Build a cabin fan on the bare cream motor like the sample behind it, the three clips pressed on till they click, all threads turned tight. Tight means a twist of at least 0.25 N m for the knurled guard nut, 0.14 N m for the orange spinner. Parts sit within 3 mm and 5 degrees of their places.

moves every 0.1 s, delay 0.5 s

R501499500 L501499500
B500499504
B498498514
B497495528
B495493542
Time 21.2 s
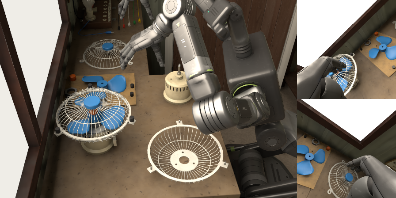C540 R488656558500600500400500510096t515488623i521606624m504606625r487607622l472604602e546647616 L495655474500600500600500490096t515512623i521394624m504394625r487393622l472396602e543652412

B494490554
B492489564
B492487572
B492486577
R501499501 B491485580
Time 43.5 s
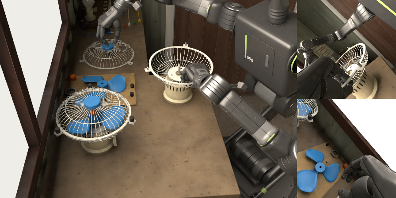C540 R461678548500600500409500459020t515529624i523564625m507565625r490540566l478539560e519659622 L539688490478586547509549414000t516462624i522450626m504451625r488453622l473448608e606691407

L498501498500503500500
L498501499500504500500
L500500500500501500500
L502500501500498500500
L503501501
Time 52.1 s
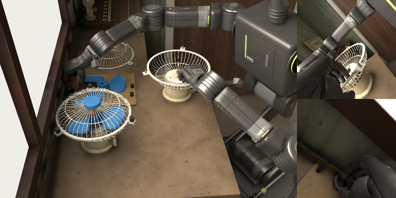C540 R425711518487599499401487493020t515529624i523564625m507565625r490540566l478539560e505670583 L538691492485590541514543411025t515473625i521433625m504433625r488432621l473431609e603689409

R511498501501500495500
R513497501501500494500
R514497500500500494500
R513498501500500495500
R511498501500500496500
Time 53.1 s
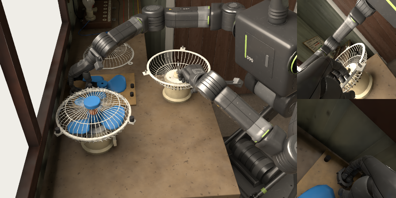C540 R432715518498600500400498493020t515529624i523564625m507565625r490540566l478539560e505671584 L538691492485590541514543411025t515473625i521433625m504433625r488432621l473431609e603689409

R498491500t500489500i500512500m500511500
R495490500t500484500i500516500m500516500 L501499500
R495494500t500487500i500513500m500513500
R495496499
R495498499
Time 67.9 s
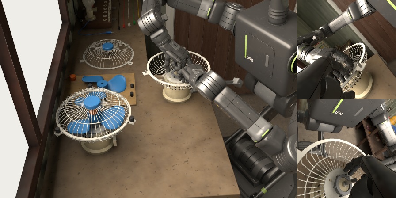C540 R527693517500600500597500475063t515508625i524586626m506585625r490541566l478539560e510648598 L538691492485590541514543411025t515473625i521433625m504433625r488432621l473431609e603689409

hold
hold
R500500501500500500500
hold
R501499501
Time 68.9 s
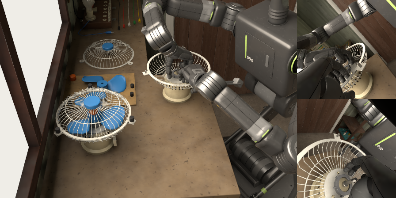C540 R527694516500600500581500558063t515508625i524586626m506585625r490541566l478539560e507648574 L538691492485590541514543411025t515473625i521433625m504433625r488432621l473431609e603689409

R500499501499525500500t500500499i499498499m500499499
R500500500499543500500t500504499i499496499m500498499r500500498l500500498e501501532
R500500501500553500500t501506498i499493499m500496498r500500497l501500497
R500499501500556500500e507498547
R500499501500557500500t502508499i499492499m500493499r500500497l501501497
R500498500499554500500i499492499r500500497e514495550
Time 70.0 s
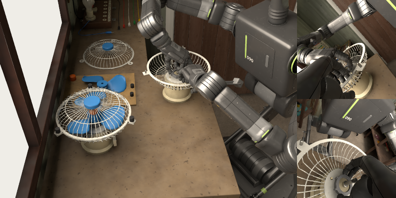C540 R527694517500600501596500473043t514518624i524578625m506575625r491540563l479539557e509648595 L538691492485590541514543411025t515473625i521433625m504433625r488432621l473431609e603689409

R500499501500521501500
R500499501500531501500e512492519
R500499501500541501500
R500498501499538500500r500502499l500501499e516484519
R500498502499526500500
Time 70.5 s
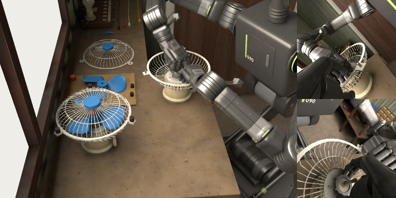C540 R527694516500600500570500429043t515518624i524577625m506574626r490540559l479540553e514647608 L538691491485590541514543411025t515473625i521433625m504433625r488432621l473431609e603689409

R500498501500517501500
R501499501500514501500
R501498501500514501500
R501498501500515500500
R501499501501515500500
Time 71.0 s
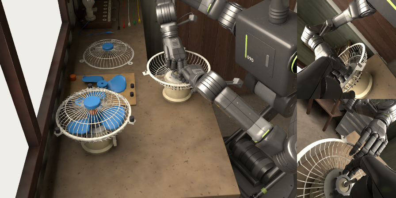C540 R527694516500600500524500403043t515518624i524577625m507574626r490542557l478541552e520643617 L538691492485590541514543411025t515473625i521433625m504433625r488432621l473431609e603689409

R501499501501516500500e504488499
R501499501501525501500
R501499502501535501500
R501499502500542501500e494491482
R501499501500547500500e486494470
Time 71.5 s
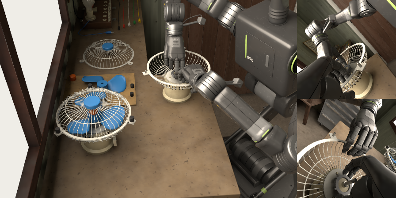C540 R527694516500600500498500400043t515518624i524577625m507574626r490543556l478542551e522640619 L538691492485590541514543411025t515473625i521433625m504433625r488432621l473431609e603689409

R501499501500550500500
R501499501501553500500
R502498500501549501500
R502498500500531501500
hold
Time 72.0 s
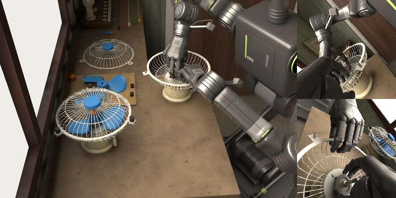C540 R527694517500600500452500412043t515518624i524578625m507574626r490543556l478542551e523633615 L538691492485590541514543411025t515473625i521433625m504433625r488432621l473431609e603689409

hold
hold
Rt501508499i499493499m500495498
R501498501501498500500t500504500i499497500m500498500
R501498501501495500500t500499500i500501500m500501500
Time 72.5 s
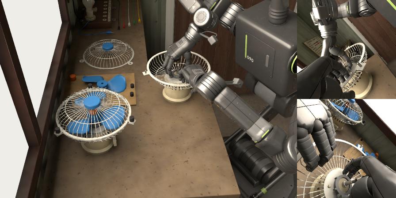C540 R527694516500600500404500472043t515518624i524577625m506574626r490543556l478542551e519624593 L538691491485590541514543411025t515473625i521433625m504433625r488432621l473431609e603689409

R502498501500490500500i500501500e501504512
R502498501500474499500t499498500i500502500m500502500
R501499500500458499500t499498500i500502500m500502500e501528548
R500499501499450500500t499496500i500503500m500503500
R500499501499450501500t499492500i500507500m500510500r500498504l500498504
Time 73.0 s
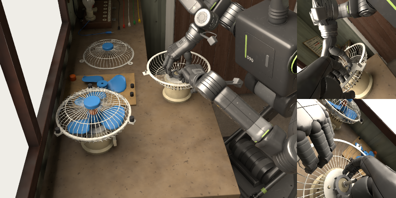C540 R527694517500600500404500472043t515517624i524577625m507574625r490543556l478542551e519623593 L538691492485590541514543411025t515473625i521433625m504433625r488432621l473431609e603689409

R500499500499452500500i500505500m500509499r500499504l500499503
R501499499500454500500t500496500i499502500m500508499r500498507l501498506e503522522
R501498500500455500500m500501500l501500503
R501499500499454501500m500499500r500500503l500500503
R500500500499454500500r500500502l500500502
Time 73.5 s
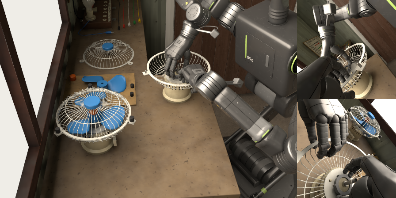C540 R527694517501600501429501430051t516514624i524581626m506578626r490543556l478542551e520633608 L538691492485590541514543411025t515473625i521433625m504433625r488432621l473431609e603689409

R500499500500452500500r500500502
R501499500500447500500
R502499500500445501500r500500502l501500501
R502499499499444500500e481506460
R501499499500445500500
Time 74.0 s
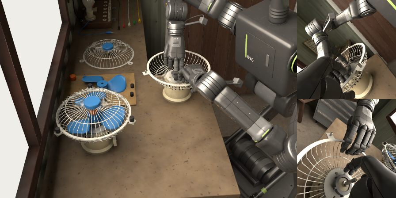C540 R527693517500600501501501400063t515508624i524585626m506586625r490541563l478540557e520645618 L538691492485590541514543411025t515473625i521433625m504433625r488432621l473431609e603689409

R501499500500445500500l500499501
R501499500500445501500e488501450
R502499500500444501500
R501499500500445501500e495498452
R501500500500446500500e498497456
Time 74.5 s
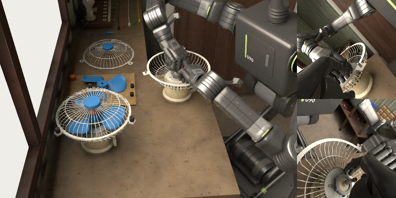C540 R527694517500600500579500438063t515508624i523585626m506586625r490541566l479540559e512651605 L538691492485590541514543411025t515473625i521433625m504433625r488432621l473431609e603689409

R501500500500462501500e501492470
R501500500501483501500
hold
hold
hold
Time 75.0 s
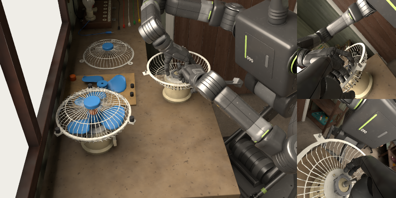C540 R527693517500600499596500528063t515508624i523585626m506586625r490541566l479539560e506652582 L538691492485590541514543411025t515473625i521433625m504433625r488432621l473431609e602689409

hold
Rt500502500i500499500m500498500
R502499501500501500500t500507500i500493500m500493500
R502499501500503500500t500512500i500489500m500488500
R501499500499508500500t500512500i500489500m500488500
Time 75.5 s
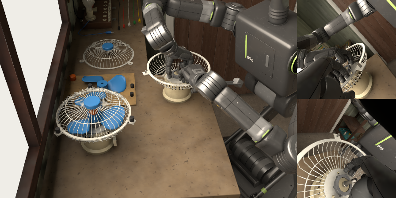C540 R527694517500600500581500558063t515508624i523585626m506586625r490541566l479539560e507650574 L538691492485590541514543411025t515473625i521433625m504433625r488432621l473431609e603689409

R500499500499525500500t500501500i500499500m500495500
R501499501500543500500i500498500m500500499e501501532
R501499501500553500500t500504499i499495499m500497499r500500498l500501499
R500499501500555500500t500509499i499493499m500495499r500500497l501500497e507498548
R500499501499556500500l501500497
R500499500499556500500t501509499i500494499m499493499r500500497l501500497e514497551
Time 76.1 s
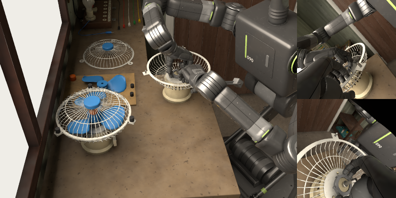C540 R527694516500600500586500552047t515515625i524578626m506576626r490541566l479539560e507650575 L538691492485590541514543411025t515473625i521433625m504433625r488432621l473431609e603689409

R500499500500557500500r500500497l501500497
R500498500500556500500e519494543
R500499501499554500500r500500497l500500498
R500499501499551501500l500500498e519489530
R500499501500548500500e518481522
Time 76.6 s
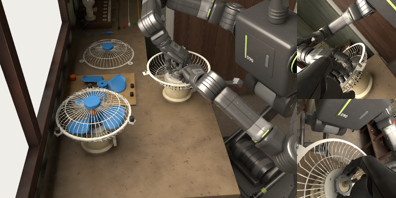C540 R527694517500600500594501465043t514517624i523576625m507575625r490541564l479539557e509650595 L538691492485590541514543411025t515473625i521433625m504433625r488432621l473431609e603689409

R501498501500546500500r499501497l500501498
R501498501500543501500
R501499501500544501500
R501499501500543501500
R501499501500545501500m499493498r500501499l500501499e496480478
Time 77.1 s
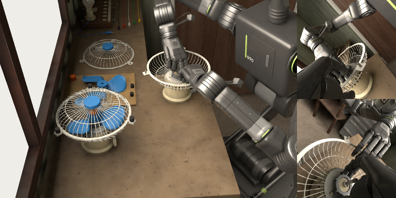C540 R527694517500600500537500407043t515518624i524576625m507575626r491540560l479539554e518647615 L538691492485590541514543411025t515473625i521433625m504433625r488432621l473431609e603689409

R501499501500548501500e491480465
R501499501500551500500
R501499501501554500500
R501498501501545501500
R501498501501526502500
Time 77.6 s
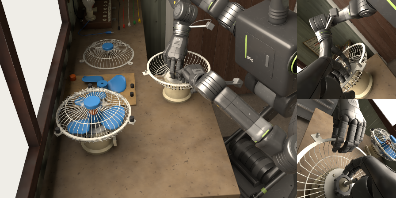C540 R527694516500600500456500410043t515518624i524576625m507575626r490541557l479540552e522637617 L538691492485590541514543411025t515473625i521433625m504433625r488432621l473431609e603689409

R501498501500510501500
hold
hold
R501498501501499500500t501507499i500495499m500494498r500501499
R501498501501498500500t500503500i500498500m500498500
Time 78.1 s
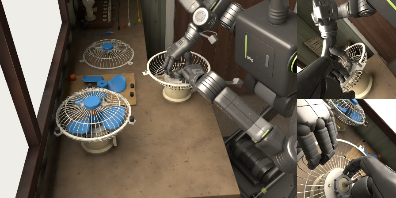C540 R527694516501600500405500470043t515518624i524576625m506575625r490542556l478541551e519625595 L538691491485590541514543411025t515473625i521433625m504433625r488432621l473431609e603689409

R501498501500496500500t500499500i500501500m500501500r500499500
R501498501500490500500i500501500r500499500e501504512
R502498501500474500500t499498500i500502500m500502500
R501498501500458500500t499498500i500502500m500503500
R501499501500450500500t500495500i500504500m500507500r500500501l500500501e503535552
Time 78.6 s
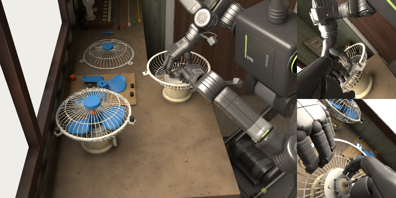C540 R527694516500600500404500473043t516517624i524576625m507575625r490542556l478541551e519623592 L538691492485590541514543411025t515473625i521433625m504433625r488432621l473431609e603689409

R500499501499450501500t500493500i500507500m500509500r500499502l500499503
R500499500499453501500t500494500i500506500m500507500r500499506
R500499500499455500500i500502500m500503500r500499504l501498505
R500499500500455500500t500499500l500500504
R501499500500455500500r500501504l500500503e493525503
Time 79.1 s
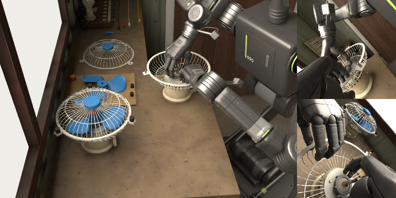C540 R527694517501600501423501436050t515514624i524580625m506578626r490541556l478541551e519630603 L538691492485590541514543411025t515473625i521433625m504433625r488432621l473431609e603689409

R501499500500454501500l500500503e486532492 Le500499500
R501499500500451500500
R501500500500447500500r500500502
R501499499500444500500r500499501l501500501
R501499499499444500500r500499501
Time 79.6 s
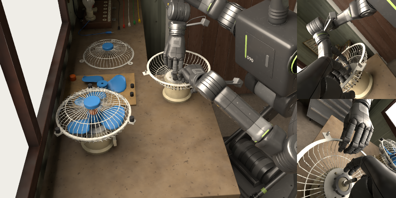C540 R527694517500600501492501400062t515508624i524585626m507586626r490540561l478540557e521644618 L538691492485590541514543411025t515473625i521433625m504433625r488432621l473431609e603689409

R501499499499444500500
R502499500500445500500e486501453
R502499500500444501500e489495450
R501499500500445501500e493491451
R501500500500445501500
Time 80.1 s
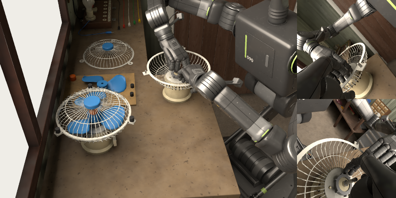C540 R527694517500600500572500431062t515508624i524585626m507586626r490541566l479539559e513655609 L538691492485590541514543411025t515473625i521433625m504433625r488432621l473431609e603689409

R501499500500446501500e499490456
R501500500501462501500e501489470
R501499500501483501500
hold
hold
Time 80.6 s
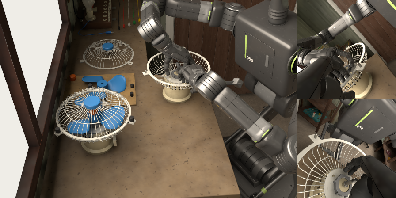C540 R527694517500600499598500519062t515508624i524585626m507586626r490540566l479539560e506655586 L538691492485590541514543411025t515473625i521433625m504433625r488432621l473431609e603689409

hold
hold
Rt500501500i500499500m500498500e501496500
R501499501500501500500t500507500i500493500m500492500e502491501
R501499501500503500500t500512500i500488500m500488500e502490503
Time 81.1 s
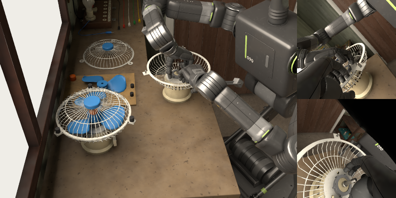C540 R527694516500600500581500559062t515508624i524585626m507586626r490540566l479539560e506652574 L538691492485590541514543411025t515473625i521433625m504433625r488432621l473431609e603689409

R501499501500508500500t500511500i500488500m500488500e501494506
R500500500500525500500t500501500i500499500m500494500
R500499500499543500500i499498499m500499499
R500499500499553500500t500503499i499496499m500497498r500500499l500500499
R500499501500556500500t500509499i499493499m500495498r500500497l500500497e506503548
R500499501500556500500
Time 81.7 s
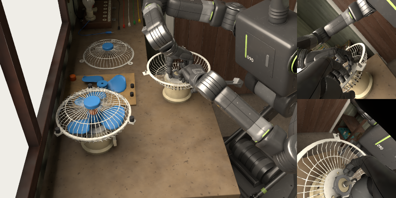C540 R527694517500600500582500557050t515514625i524579626m506579626r490540566l479539560e507649575 L538691492485590541514543411025t515473625i521433625m504433625r488432621l473431609e603689409

R500499500500556500500t501509499i500494500m499493499r500500497e514496551
R500499500499557500500r500500497l501501498
R500498501499556500500l501501498
R500499501499553500500r500500497l501501498e520492538
R500499501500552500500r500500497l500500498
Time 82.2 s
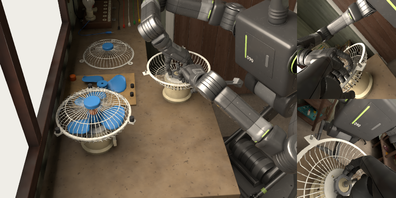C540 R527694517500600500600500492044t515517624i524576625m507575625r490540565l479539559e508650590 L538691492485590541514543411025t515473625i521433625m504433625r488432621l473431609e603689409

R501499500500550501500
R501499500500547501500r500501497l500500498
R501499501500545501500
R501499501500545500500
R501499501500545500500r499501499l500501499e502476487
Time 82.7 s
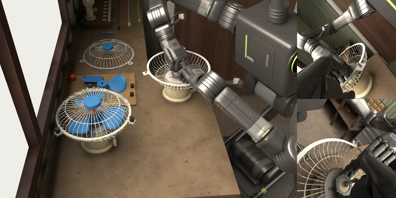C540 R527694517500600500553500415043t515517624i524576626m507575626r490540561l479540555e516648612 L538691492485590541514543411025t515473625i521433625m504433625r488432621l473431609e603689409

R501499501500546500500
R501499501500549501500
R502499500501552501500t502508499r500502499l500501499e495462449
R502499500501554500500e499459439
R502498501501543500500
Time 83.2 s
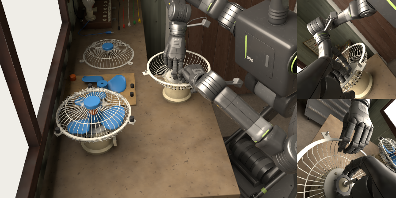C540 R527694517500600501475501403043t515517624i524575626m507575626r491541557l479540552e521641618 L538691492485590541514543411025t515473625i521433625m504433625r488432621l473431609e603689409

R502498501500522501500
hold
hold
hold
R502498500501499500500t500506499i500496499m500495498
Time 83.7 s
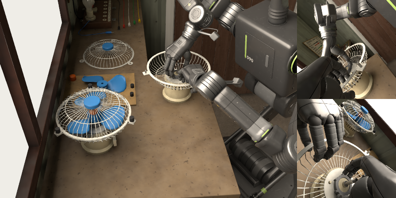C540 R527694516501600500411501455043t515517624i524575626m507575626r490543556l478542551e520625599 L538691492485590541514543411025t515473625i521433625m504433625r488432621l473431609e603689409

R502498500501498500500t500502500i500499500m500499500
R502498500501496500500t500499500i500501500m500501500
R502498500500490500500t500499500i500501500m500502500
R501498500500474499500t500498500i500501500m500502500
R501499501500457499500t500497500i500502500m500502500e500531549
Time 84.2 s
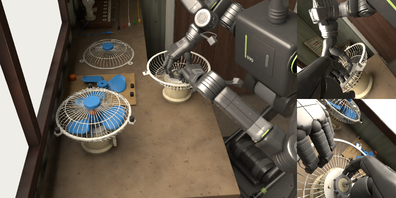C540 R527694517500600499404500473043t516517624i524575626m507575626r490543556l478542551e521621592 L538691492485590541514543411025t515473625i521433625m504433625r488432621l473431609e603689409

R501499502500450500500t500494500i500506500m500507500r500499502l500499501
R501499502500450501500t500493500i500509499m500508499r500498504l500498503
R500499501500453500500i500506499r500497505l501498506
R500499500500454500500t499497500i500502500r500499506l501499503e503524523
R500499499499455500500i500499500m499501500
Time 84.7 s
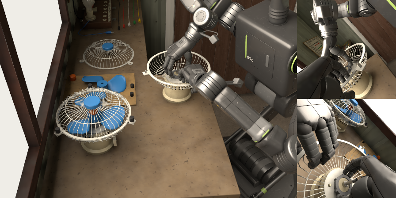C540 R527694516500600500409500458047t516516624i524579626m507577626r490543556l478542551e520624598 L538691492485590541514543411025t515473625i521433625m504433625r488432621l473431609e603689409

R500499499499454501500r500501503l500500502e492528504
R500499500500454501500r500500502
R501500501500452500500r500500502
R501499500500449500500l500500502
R502499500500446500500r500499501
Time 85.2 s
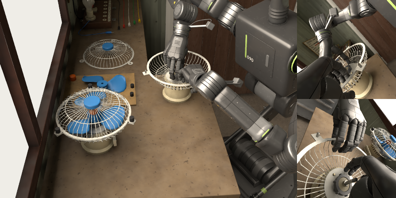C540 R527694517500600501470501405063t515508624i524587625m507585625r490540561l479540556e521640617 L538691492485590541514543411025t515473625i521433625m504433625r488432621l473431609e603689409

R502499499500445500500r500499501e481506460
R502499499500444500500l501499501
R501499499500445500500e485501452
R501499500500445500500
R501499500500446501500e492498452
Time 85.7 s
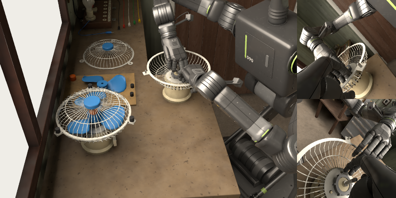C540 R527694517500600501548501412063t515508624i524585625m506586625r490541565l478540558e516650613 L538691492485590541514543411025t515473625i521433625m504433625r488432621l473431609e603689409

R501500500500444501500
R501500500500446501500e498496456
R501500500500460500500
R501499500500480500500e501494485
hold
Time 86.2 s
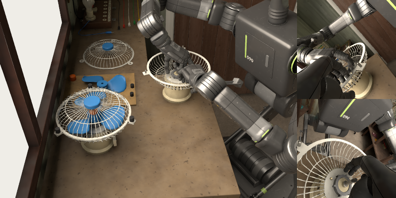C540 R527694517500600500599500488063t515508624i524585625m506586625r490540566l479539559e508652592 L538691492485590541514543411025t515473625i521433625m504433625r488432621l473431609e603689409

hold
hold
hold
R500499501500501501500t500501500i500499500m500499500
Rt500507500i500493500m500493500
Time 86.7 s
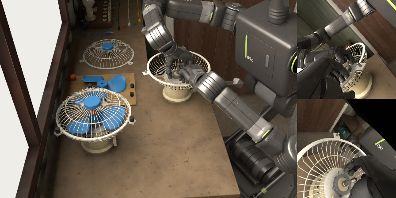C540 R527694516501600499581500558063t515508624i524585625m506586625r490540566l479539560e506651574 L538691491485590541514543411025t515473625i521433625m504433625r488432621l473431609e603689409

R501500501501503500500t500512500i500488500m500488500
R501500500500508500500t500511500i500488500m500488500
R501500500500525500500t500506500i500499500m500497500
R500499501500543500500t500500499i499499500m500502500r500500499e501501533
R500499501500553500500t501505499i499496499m500501499r500500497l500500498
R500499502500555500500t503506499m500498499e507498548
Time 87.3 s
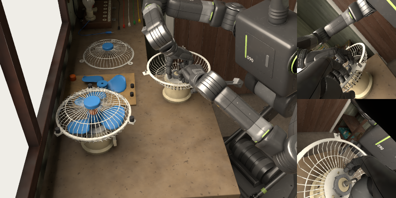C540 R527694517500600499582501558060t515509624i524584625m506584625r490540566l479539560e506650575 L538691492485590541514543411025t515473625i521433625m504433625r488432621l473431609e603689409

R501498501499556500500t501509499i500494499m500493499r500500497l501500497
R501498501499556500500r500500497e514496549
R501499501500555500500m500493499r500500497l501501497
R501498501500556500500t501509499r500500497
R501499501500555500500r500500497l500500498e520492539
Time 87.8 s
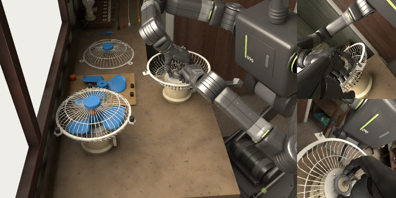C540 R527694516500600500599500512045t514517624i524577625m506578625r490540565l479539559e507651585 L538691492485590541514543411025t515473625i521433625m504433625r488432621l473431609e603689409

R501498501499554501500l500500498e521484531
R501498500499549501500r500501498l500500498
R502498500499547500500
R501499500500545500500e509480504
R502499500500545500500r499501499l500501499
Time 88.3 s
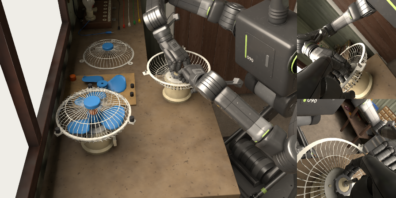C540 R527694517500600501567501426043t513518624i524575625m507576625r491540560l479540555e514649609 L538691492485590541514543411025t515473625i521433625m504433625r488432621l473431609e603689409

R502498500501545501500
R502499501501546501500t505508499r499501499
R502499500500549501500
R502498500500552501500r500501499l500501499
R502498500500553500500
